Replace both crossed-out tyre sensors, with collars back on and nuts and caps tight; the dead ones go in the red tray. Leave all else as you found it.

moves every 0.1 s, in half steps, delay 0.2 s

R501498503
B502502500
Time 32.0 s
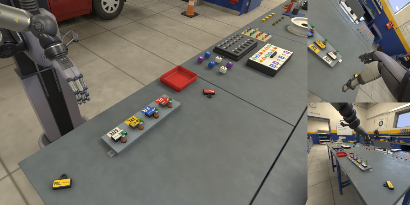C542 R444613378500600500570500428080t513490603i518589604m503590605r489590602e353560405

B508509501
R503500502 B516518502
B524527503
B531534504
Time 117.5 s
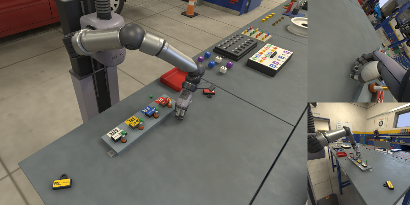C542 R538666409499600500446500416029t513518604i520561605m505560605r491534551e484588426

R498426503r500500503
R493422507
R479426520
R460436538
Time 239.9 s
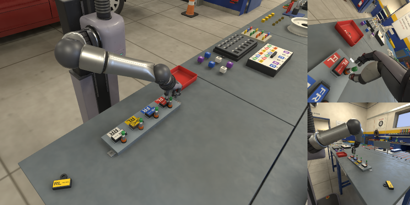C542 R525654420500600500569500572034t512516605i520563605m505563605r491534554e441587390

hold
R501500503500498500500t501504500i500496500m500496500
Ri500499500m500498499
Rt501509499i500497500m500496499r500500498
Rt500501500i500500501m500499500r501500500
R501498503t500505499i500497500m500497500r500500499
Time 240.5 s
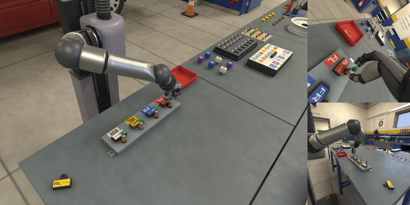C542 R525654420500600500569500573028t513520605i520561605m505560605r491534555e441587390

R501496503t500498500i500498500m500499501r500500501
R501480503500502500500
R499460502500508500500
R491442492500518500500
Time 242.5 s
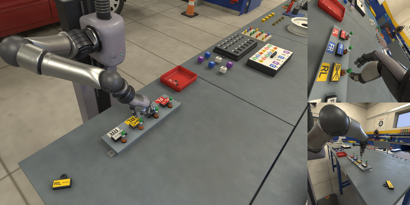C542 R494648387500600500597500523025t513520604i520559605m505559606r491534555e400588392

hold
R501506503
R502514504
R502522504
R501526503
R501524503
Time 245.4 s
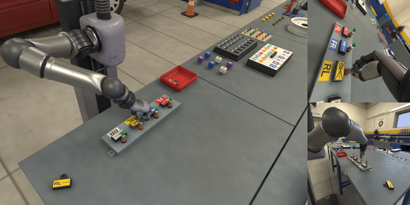C542 R494654388500600500596500529005t513528604i520547605m506546606r491534553e402590391

R502498501500374500500t500510497i499494498r500500498
R502498504501368498500m500494497r500500498
R502498504501366498500t497511496i498493497m500495498r500500498
R501498503501366498500t496507498i498494498m500497499r500501498
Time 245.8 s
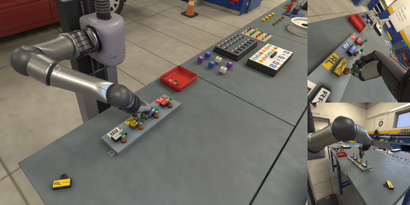C542 R494654387499600499554501584004t516529604i521547606m505544605r491534550e415594386

R501498503500366500500t496508498r500501498
R501498503500366500500t498509497m500496498
R499498502499368502500t499511496m500495497r500501499
R499500502499368502500t499512496i499494497r500501499
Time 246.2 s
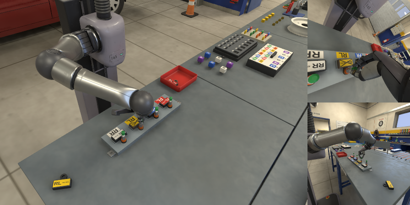C542 R494654388501600500486500599004t513528604i520546605m505545605r491535548e434594386

R499500502499368502500
R501498503500368500500e556460531
R501498503500368500500e547434542
R502498501499368502500e532420549
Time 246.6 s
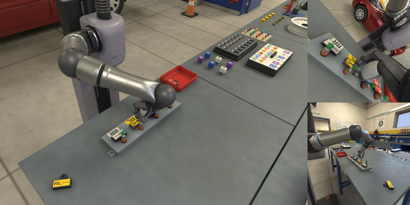C542 R494654388500600500414500550004t514529604i520546605m506545605r491536547e446592390

R500498500499368502500
R499498502499366502500
R499500502502366501500
R501500503500368500500
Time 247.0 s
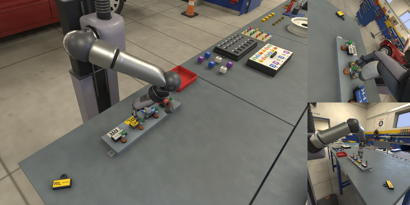C542 R494654388500600500402500483004t514529604i520546605m506545605r491536547e449581396

R502498501500368500500
R502498501500368500500
R502498501500368500500
R501500503500368500500
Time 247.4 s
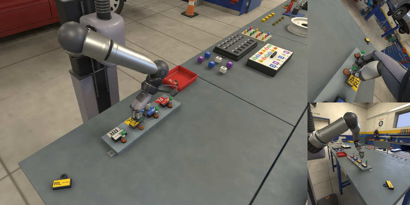C542 R494654388500600500445500417004t513529604i520546605m506545605r491536547e439576395

R501500503500368500500
R502500504500368500500
R502498504500370500500
R502498504498404499500
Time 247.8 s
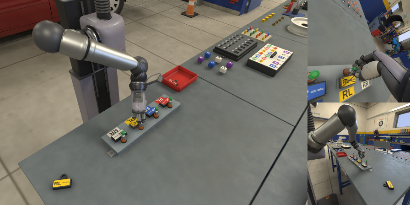C542 R494654387500600500522500402004t513529604i520546605m506545605r491536547e420578393

R502498504498446499500
hold
hold
hold
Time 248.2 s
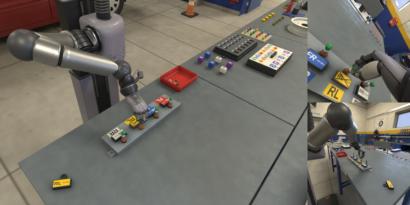C542 R494654388500600500568500426004t513529604i520546605m506545605r491536547e408583392

R501500503500502500500t500510497i499495499m499495498
R501500503500506500500t500504499i499498499m500498499
R501500503500512500500t500499500i500501500m500501500
R502500501500524500500t500498500i500502500m500502500
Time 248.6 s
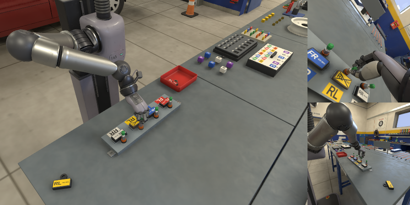C542 R494654388500600500568500426004t513529604i520546605m505546605r491536547e408583392

R502500501500558500500t500497500i500503500m500503500
R502500501500594500500t500496500i500504500m500504500
R502498501500618500500t500494500i500507500m500510500r500499503
R502498501500628500500t500497500i500506500m500508500r500499504
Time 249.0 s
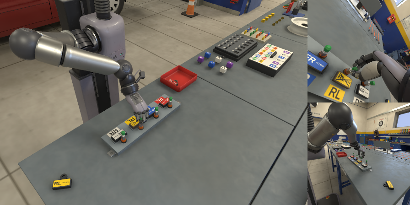C542 R494654388500600500542500409011t513526604i520549605m505549605r491536547e417579392

R501498503498630499500m500505500r500499504
R501498503497630501500r500499505
R501498503499630502500r500499504
R501498503499630502500i500501500r500499503
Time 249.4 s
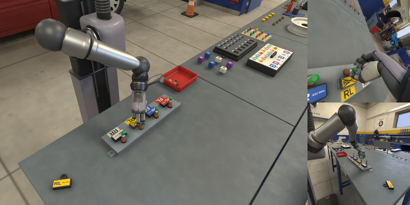C542 R494654387500600500466500406021t513522604i520555605m505556605r491534552e436575396

R501498503500630500500r500500502
R501498503500630500500
R501498503500630500500
R501498503499630502500
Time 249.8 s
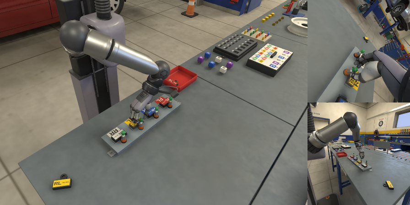C542 R494654388500600500414500449021t513522604i520556605m505556605r491534555e448578397

R501498503499628502500
R501498503500628500500
R499500502500630500500
R499498502500630500500
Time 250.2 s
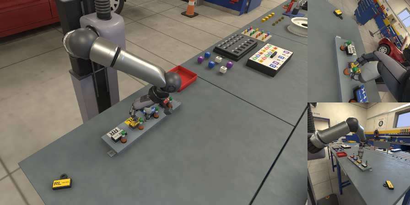C542 R494654388500600500403500525021t513522604i520556605m505556605r491534555e451584395

R499498502500630500500e440516471
R501498503500630500500e416528464
R501498503500630500500e395538462
R499498502500630500500e385534470
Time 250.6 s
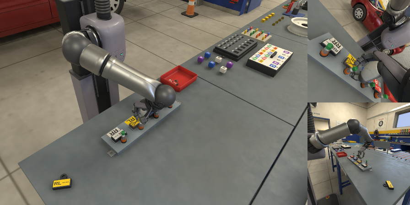C542 R494654388500600500459500591021t513522604i520556605m505556605r491534555e441587390

R499496502500630500500
R499496504500630500500
R501498506502630501500
R502498504500630500500
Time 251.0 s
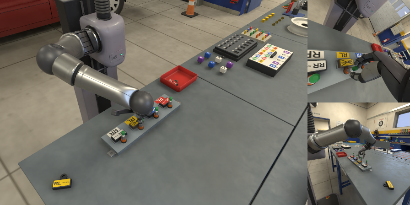C542 R494654387500600499526501596021t513522604i520556605m505556605r491534555e421590387

R501498503500630500500
R502496504501624498500
R502496504502586497500
R502496504502544497500
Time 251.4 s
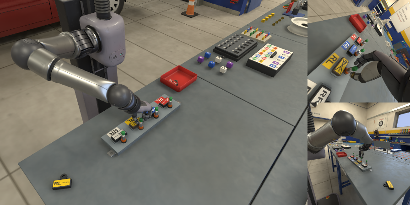C542 R494654387499600499591502541021t513522604i520556605m505556605r491534555e406585391

R502498501
R501498498500504500500
hold
hold
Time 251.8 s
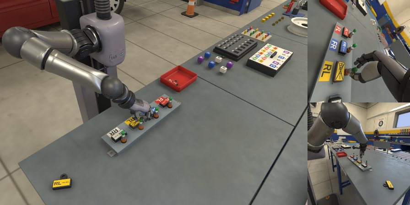C542 R494654388500600500597500523021t513522604i520556605m505556605r491534555e405582394

R501500503t500503500i499497500m500495500
R501500503500498500500t500504500i499496500
R501500503500496500500t500504500i500496500m500495500
R502498501500496500500t500504500i500496500m500494500
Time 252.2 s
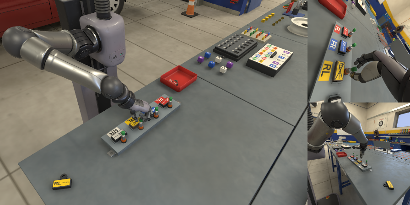C542 R494654388500600500597500523016t513524604i520554605m505553606r491534555e405582394

R502498501500496500500t500503500i500496500m500494500
R502498501500494500500t500503500i500496500m500494499
R501500503500492500500t500499500i500495500
R501500503500484500500i500495500m500500499
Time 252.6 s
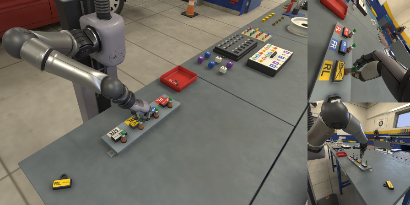C542 R494654388500600500597500525009t513527604i520550605m505548606r491534555e405583393

R501500503499450502500i500495500
R501500503499410502500t500506499i500499499m500498499
R500500500500382500500t500510498i499499499m500495499r500500498
R502500501501372498500
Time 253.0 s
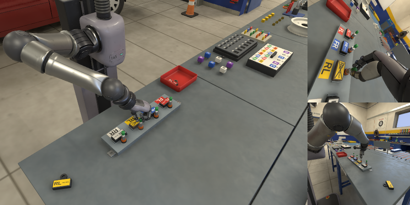C542 R494654388499600500591501542008t513526604i520546606m505547605r491534555e407587390

R502498501501370498500t501509498i499497499m499495498r500500497
R502498504501368498500t501509497i499495498m499494497
R501498503500368500500r500500498
R501498503500368500500t500508497r500500498
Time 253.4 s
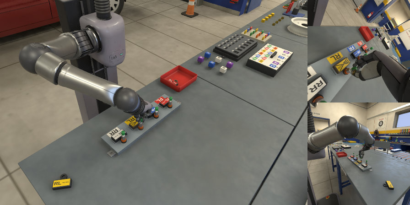C542 R494654387500600499536501593005t513529604i520548606m505546606r491534553e423591386

R501498503500368500500r500500498
R501498503502370501500
R501498503501370503500r500500498
R501498503499370502500
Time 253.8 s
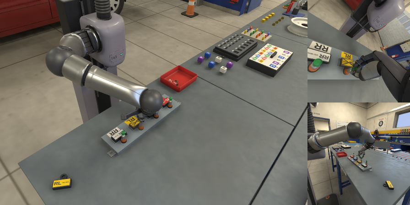C542 R494654388500600500458500591005t513529604i520547605m505546605r491534551e440592388

R501498503500368500500t500507498i499497499m500496498r500501498e543464529
R501498503500370500500t499506499m500497499e534442538
R501498503500370500500t500507498e522430542
R499498502500370500500t500508497m500496498r500501499
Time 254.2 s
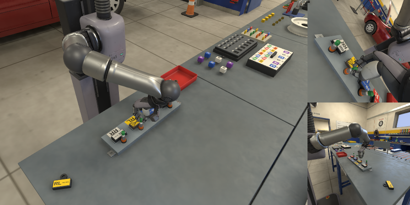C542 R494654388500600500406500534005t513529604i520547605m505546605r491535549e449587393

R499500502500368500500t500509497i499496498m500495498
R499500502500368500500r500501499
R501498503500370500500
R501498503500370500500
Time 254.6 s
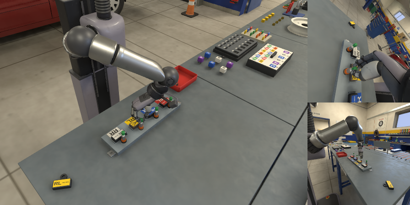C542 R494654388500600500410500457005t513529604i520547605m505546605r491536548e447578397

R502498501500370500500
R501500503500370500500
R501500503500370500500
R502498504500370500500
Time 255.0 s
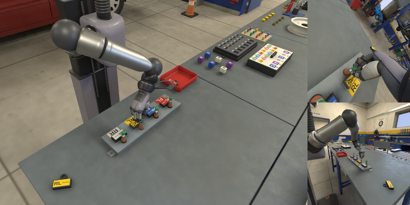C542 R494654387500600501477501403005t513529604i520547605m505546605r491536547e434575395

R502498504500370500500
R502498504498376499500
R502498504498412499500
hold
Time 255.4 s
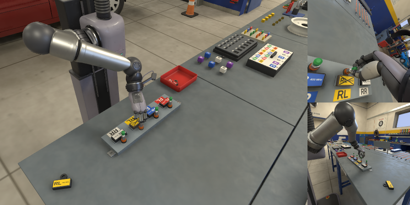C542 R494654388500600501544501410005t513529604i520547605m505546605r491536547e413580392

hold
Rt499506498i500498499m500497498
R499500502500500500500
R499500502r500500501
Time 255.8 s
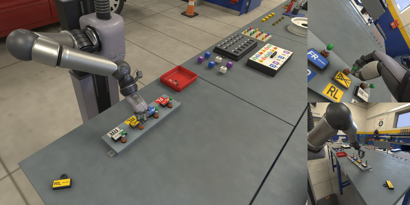C542 R494654388500600500568500427005t513529604i520547605m505546605r491536547e408583392

hold
hold
R502500501500502500500t500504499i499498500
R502500501500504500500t500501500i500499500m500499500
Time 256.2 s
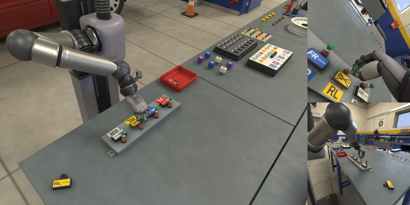C542 R494654388500600500568500427005t513529604i520547605m506546605r491536548e408583392

R502500501500512500500t500499500i500501500m500501500
R501498503500524500500t500498500i500502500m500502500
R501498503500558500500t500497500i500504500m500504500
R502500501499592502500t500496500i500505500m500505500
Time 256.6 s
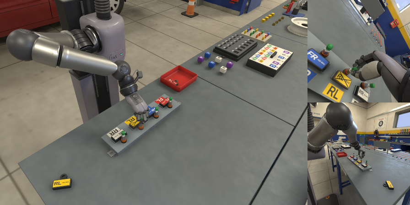C542 R494654388500600500563500423008t512527604i520548605m506548605r491536548e410582392

R502500501499618502500i500506500m500508500r500499503
R503498502497628501500r500498505
R501498503498630499500r500498506
R501498503498630499500i500502500e604504515
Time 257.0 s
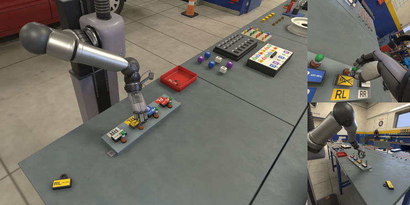C542 R494654388500600501516501401017t512524604i520554605m506554605r491536550e427575394

R501498503500630500500
R501498503499630502500t500499500r500500501
R501498503499630502500r500500501
R501498503499630502500
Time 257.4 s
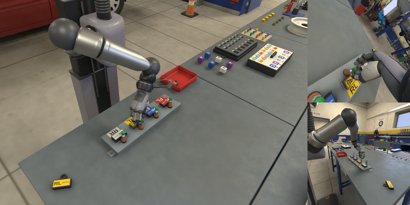C542 R494654388500600500433500426020t512523604i520556605m506556605r491534555e443576396

R501498503500630500500
R501498503500630500500
R501498503498630499500
R501498503500630500500
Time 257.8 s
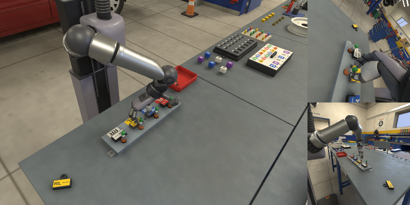C542 R494654388500600500400500496021t512523604i520556605m506557605r491534555e450581396

R501500503500628500500
R499498502500630500500
R499498502500630500500
R501498503500630500500e419524466
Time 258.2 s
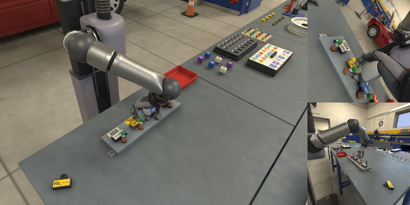C542 R494654388500600500427500568021t512522604i520556605m506557605r491534555e447585393

R501498503500630500500e396540460
R499498502500630500500
R499496502500630500500
R499496504500630500500
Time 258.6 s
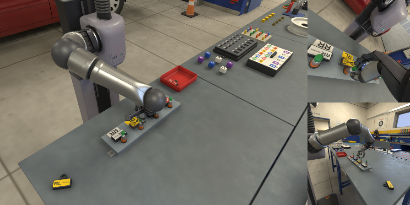C542 R494654387500600499497501600021t512522604i520556605m506557605r491534555e431590387

R501496506502630501500
R501498503501630498500e398490518
R501498503501630498500
R502498504501624498500
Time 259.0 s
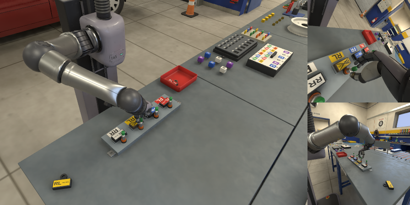C542 R494654387499600499569501572021t512522604i520556605m506557605r491534555e413588389

R502496504502586497500
R502496504501544498500
hold
R501498498500504500500
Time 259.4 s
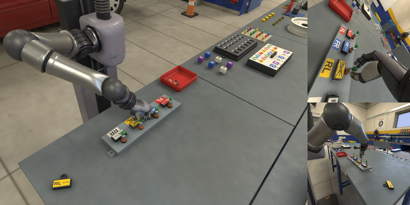C542 R494654388500600500597500526021t512522604i520556605m506557605r491534555e405581394

hold
R502498501
Rt500503500i500497500m500496500
R501500503500498500500t500504500i500496500m500495500
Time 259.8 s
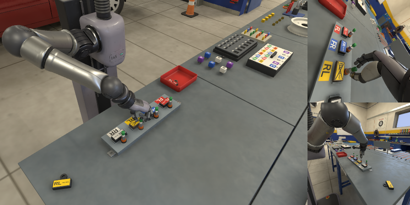C542 R494653388500600500597500522021t512523604i520556605m506556605r491534555e405581394

Rm500495500
R501500503500496500500t500504500i500496500m500495500
Rt500503500i500496500m500495500
R502498501499496502500t500503500i500496500m500495500
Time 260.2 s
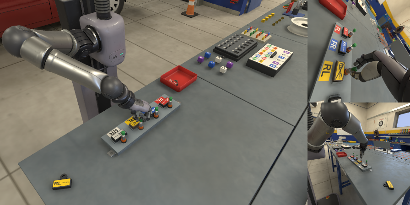C542 R494654388500600500597500524011t512527604i520552605m506550605r491534555e405581394

R502498501500494500500t500499500i500496500m500494500
R502498501500492500500i500496500m499500499
R501500503500484500500i500496500
R501500503499450502500i500495500
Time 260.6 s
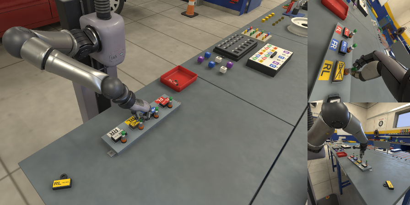C542 R494653388500600500596500527009t512526605i520547605m506547606r491534555e405582393

R502500501499412502500t500503500i499500500m500498500
R500500500500384500500t501507498i499499499m500496499r500500499
R502498501503372499500t501509498i499498499m500495499r500500497
R501498503501368498500i499496498
